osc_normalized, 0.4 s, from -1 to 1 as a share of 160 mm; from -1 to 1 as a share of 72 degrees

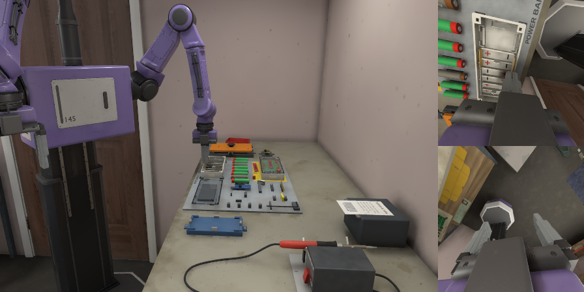R 415 -280 229, 0 0 -100, 0 -100 0, 94. L 261 396 50, 0 0 -100, -77 -64 0, 0. Base. Camera 1125 -410 439, -67 69 -27, 72 70 -1

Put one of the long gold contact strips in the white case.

[0.000, 0.000, 0.000, 0.000, 0.000, 0.000, -1.00, -0.001, 0.000, -0.021, 0.000, 0.000, 0.000, 1.00, 0.000, 0.000, 0.000]
